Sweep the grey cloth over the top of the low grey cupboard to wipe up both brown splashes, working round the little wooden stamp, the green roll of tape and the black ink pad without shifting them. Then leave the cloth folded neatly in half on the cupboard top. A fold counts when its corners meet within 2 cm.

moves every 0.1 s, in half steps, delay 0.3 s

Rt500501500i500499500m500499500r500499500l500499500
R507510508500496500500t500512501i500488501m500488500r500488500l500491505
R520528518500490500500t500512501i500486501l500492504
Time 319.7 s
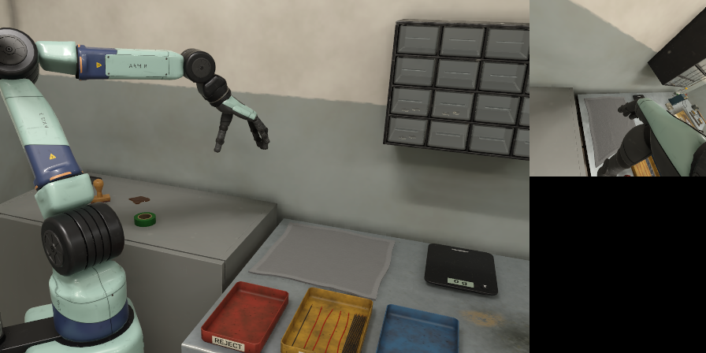C520 R486592553500600500591500542096t515488623i521606624m504606625r487607622l472604602e376535498

R539552535500482500500t500514501i500487500m500488500r500489500
R554576551499472502500t500513500i500488500m500488500r500488500l501489503
R564588562499466502500t500513500i500488500m500488500r500488500l500487502e607486545
R568592567500464500500t500512500i500488500m500488500r500489500l500488501e608502563
R568596567500466500500t500511500i500488500m500488500r500488500l500493499e607514569
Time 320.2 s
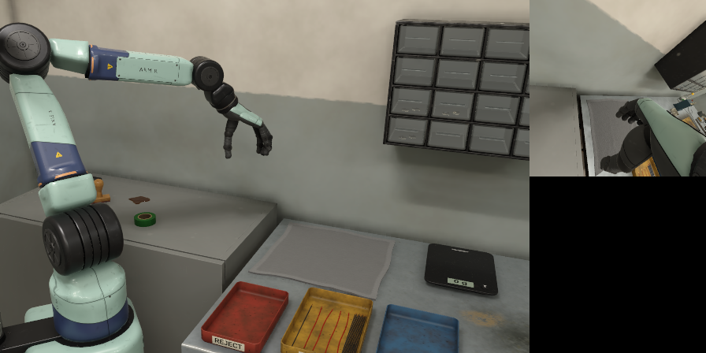C520 R491599557500600499587500549073t515503625i521589625m504592625r488593622l473593608e382532498

R571596566500466500500t500510500i500490500m500488500r500488500l500492499e616520564
R571596566500466500500t500508500i500495500m500495500r500495500l500497500e616530564
R571596566500464500500t500502500i500497500m500495500r500495500l500496500e609548574
R569598565502464501500t500499500i500499500m500499500l500497500e592574593
R568598567502464501500t501507498i500495499m500496499e579598605
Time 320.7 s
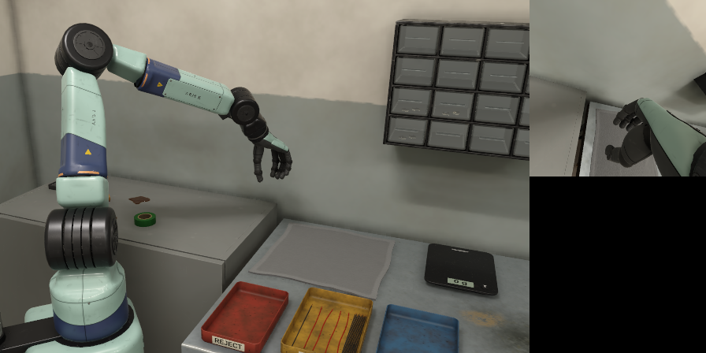C520 R507620573499600498570502572036t515521625i521571625m504573625r488573622l473575609e407533512

R568598567502464501500t500502500i500499500m500499500e574614602
R571598566500464500500t500508498i500496499m500497499e577624591
R560586556500470500500t499498500i500502500m500500501e570610568
R542564542500478500500e556580541
R524536524502488501500t500496501i500503501m500501500
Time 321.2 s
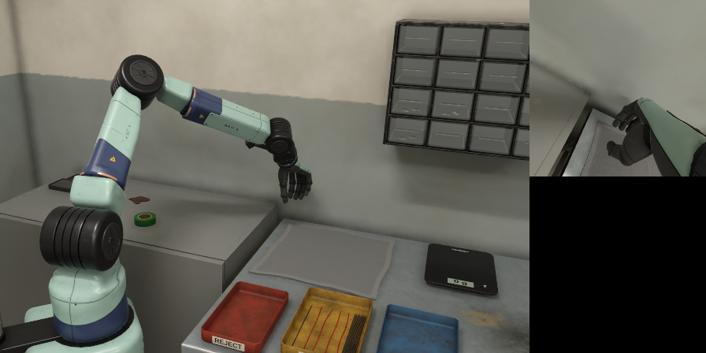C520 R523642588499600497547503588028t515526624i521567625m504569625r488570622l473572609e429551533

hold
R503506503500498500500
R499500502
hold
hold
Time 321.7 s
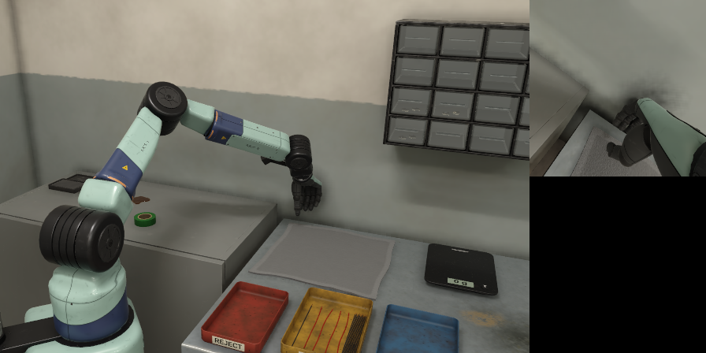C520 R530653595498600497535503594031t515524624i521570626m504569625r488570622l473572609e440567542

hold
R500518500e498516510
R499536502e495534520
R499552502e497538521
R499550502e502530514
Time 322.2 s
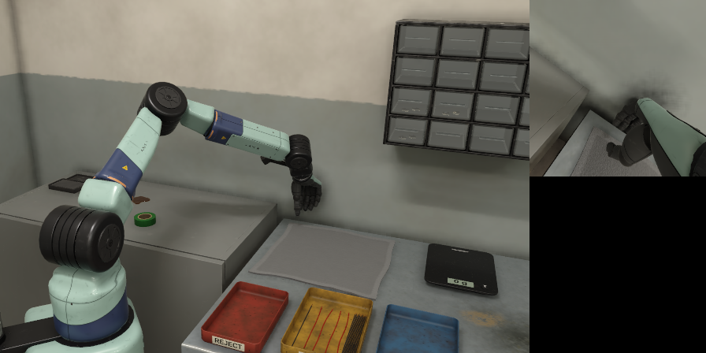C520 R530653595499600497534504594031t515524624i521570626m504569625r488570622l473572609e440567542

R499540502
R499526502
R500514500
hold
hold
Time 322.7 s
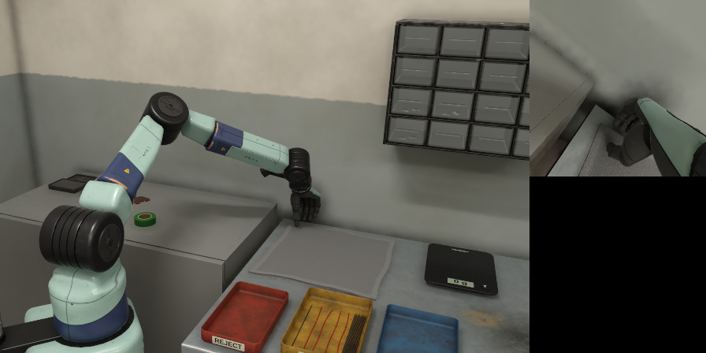C520 R530664596499600496534504594031t515524624i521569626m504569625r488570622l473572609e440574546

hold
R500502500
R500504500
R500508500
R500508500
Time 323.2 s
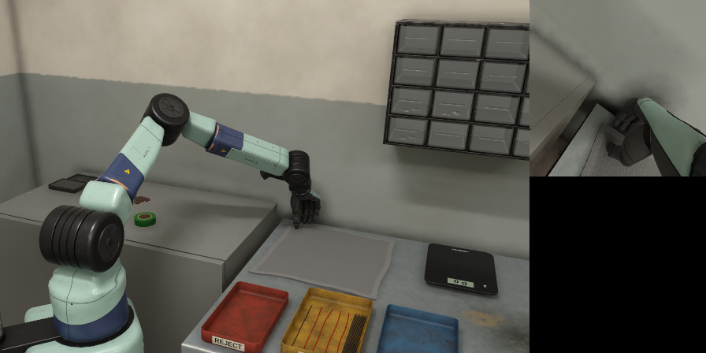C520 R530665596499600496534504594031t515524624i521569626m504569625r488570622l473572609e441575546

R500510500
R501510498500500500500
Rt500501500
hold
hold
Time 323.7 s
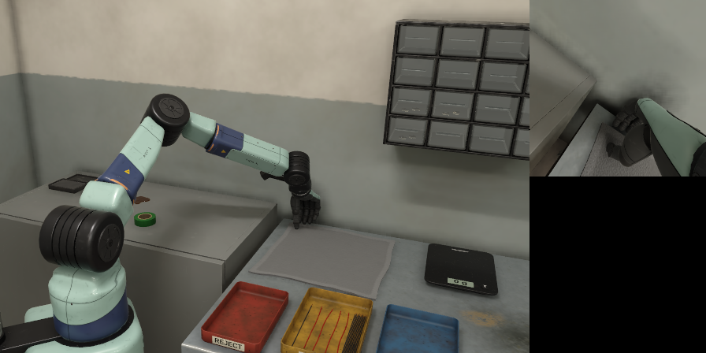C520 R530665596499600497534503594031t515524624i521569625m504569625r488570622l473572609e441575546

Rt500505500i500495500m500496500r500494500l500495500
R499508497
Ri500495500m500496500r500494500l500495500
Rt500504500i500494500m500495500r500494500l500495500
R500506500t500504500i500495500r500494500l500495500
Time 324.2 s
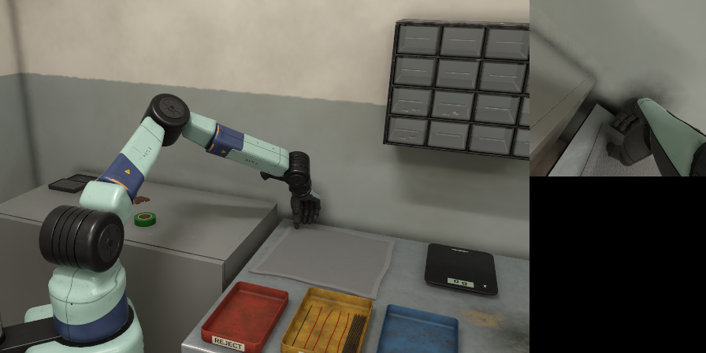C520 R530665596499600497534503594027t515525624i521567626m504567625r488567622l473569609e441575546

Rt500505500i500494500m500495500r500494500l500495500
R500508500t500505500i500494500m500495500r500494500l500495500
Rt500505500i500494500m500495500r500494500l500495500
Rt500506500i500493500m500495500r500494500l500495500
Rt500506500i500493499m500495500r500494499l500494500
